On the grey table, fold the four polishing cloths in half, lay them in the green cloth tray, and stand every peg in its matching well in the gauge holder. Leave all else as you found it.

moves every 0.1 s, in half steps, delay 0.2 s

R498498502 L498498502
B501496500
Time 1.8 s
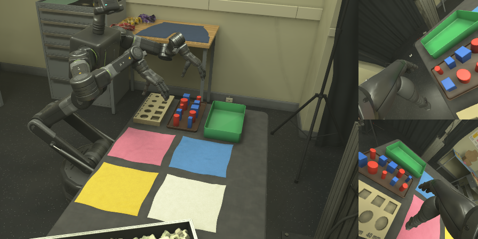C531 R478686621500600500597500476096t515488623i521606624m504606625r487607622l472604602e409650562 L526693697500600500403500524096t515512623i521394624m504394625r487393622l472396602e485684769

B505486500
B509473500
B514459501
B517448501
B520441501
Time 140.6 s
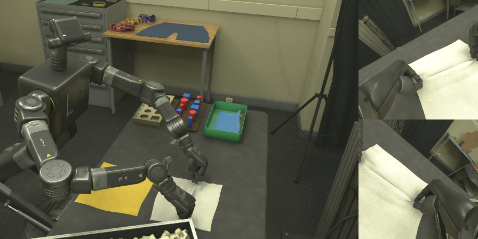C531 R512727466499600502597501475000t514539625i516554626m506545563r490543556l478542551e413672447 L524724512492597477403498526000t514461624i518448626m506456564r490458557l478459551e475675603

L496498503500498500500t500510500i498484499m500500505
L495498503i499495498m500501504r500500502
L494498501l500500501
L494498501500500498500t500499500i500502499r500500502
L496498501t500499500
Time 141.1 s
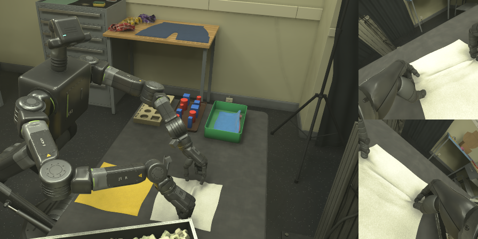C531 R512727466499600502597501475000t514539625i516554626m506545563r490543556l478542551e413672447 L523724512492597477403498525026t515482624i515424626m507456574r490459564l479461559e475675604

L496498501
L496496501
L494496501
hold
hold
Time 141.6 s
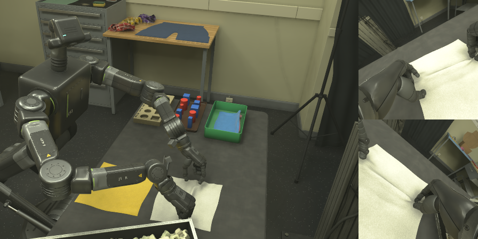C531 R512727466499600502597501475000t514539625i516554626m506545563r490543556l478542551e413672447 L522724512493597477403498525025t515481624i515425626m507456574r490459566l479461559e475675604

hold
L498504500
L498510500
L498514500
L500512500
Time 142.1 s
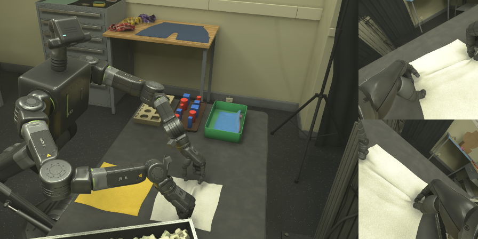C531 R512727466499600502597501475000t514539625i516554626m506545563r490543556l478542551e413672447 L522725512493597477403498525025t515481624i515425626m507456574r490459566l479461559e475676604

hold
L500502500
hold
hold
L498498502
L498500502
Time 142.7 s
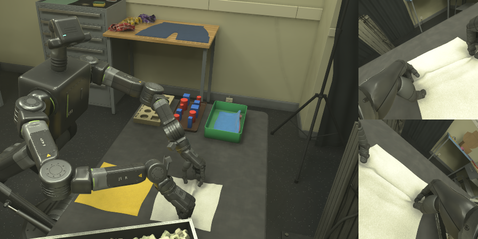C531 R512727466499600502597501475000t514539625i516554626m506545563r490543556l478542551e413672447 L522727511493597477403498525025t515481624i515426626m507457574r490459566l479461559e474677604

L498502502
L498506500
L498508500
L498508500
hold
L498508500
hold
Li500499500
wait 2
